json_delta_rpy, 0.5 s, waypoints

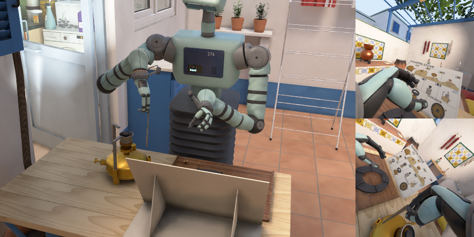R 471 -141 280, -1 1 -100, 90 44 0, 8, tips 13 27 104, 17 48 105, 3 48 105. L 465 58 232, 81 -39 -44, -53 -81 -26, 40, tips 12 -13 105, 18 -66 106, 3 -66 106. Base. Camera 1697 330 805, -89 -25 -39, -28 96 3

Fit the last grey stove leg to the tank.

{"right": {"position": {"x": 1.5, "y": 3.1, "z": -0.3}, "rotation": {"roll": 2.2, "pitch": 0.9, "yaw": 1.3}, "grip": 0.00, "thumb": {"thumb_x": 1.0, "thumb_y": 8.6, "thumb_z": -2.9}, "index": {"index_x": -0.2, "index_y": -5.7, "index_z": -2.0}, "middle": {"middle_x": 0.3, "middle_y": -2.9, "middle_z": -1.4}}, "left": {"position": {"x": -1.1, "y": 22.1, "z": -28.0}, "rotation": {"roll": 14.4, "pitch": 21.8, "yaw": -20.1}, "grip": 0.76, "thumb": {"thumb_x": 0.0, "thumb_y": 10.9, "thumb_z": -0.1}, "index": {"index_x": 0.0, "index_y": -9.9, "index_z": -0.1}, "middle": {"middle_x": 0.0, "middle_y": -9.9, "middle_z": -0.1}}, "base": {"forward": -0.1, "left": 0.1, "turn_left": 0.0}}
